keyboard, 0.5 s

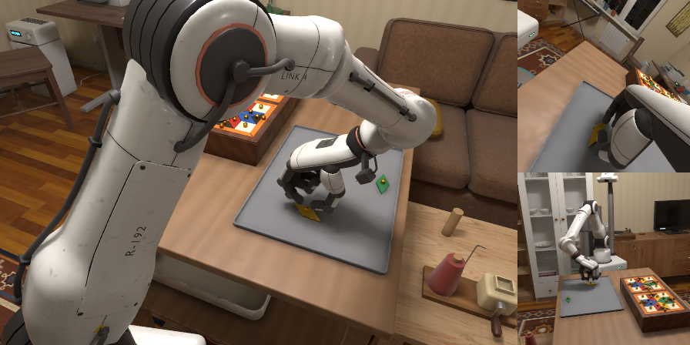R 123 550 559, 0 100 0, -86 0 52, 5, tips 24 48 154, 25 86 157, 9 61 105, -14 57 93, -31 56 85. Base. Camera 578, 2 63 77, 100 -3 0

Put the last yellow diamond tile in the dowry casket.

> f5 s1
